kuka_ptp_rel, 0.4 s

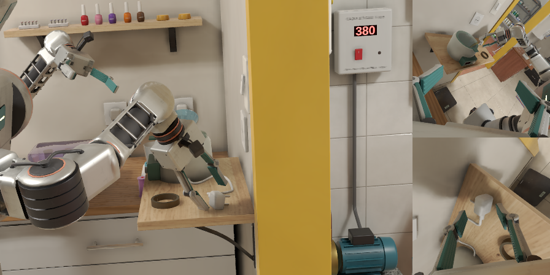R joints 97 37 -76 106 -132 89 90, 655 -106 40, 43 32 -85, -61 -59 -53, 64. L joints -31 60 85 132 -67 89 -29, 353 370 222, 50 -79 -35, -68 -61 41, 144. Torso joints 204. Camera 625 -1469 527, 2 97 -26, 100 -4 -6

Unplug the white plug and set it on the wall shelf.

R: PTP_REL {A1 7.05, A2 1.98, A3 0.16, A4 4.77, A5 1.22, A6 6.21, A7 -3.20}
R: GRIP(77.8)
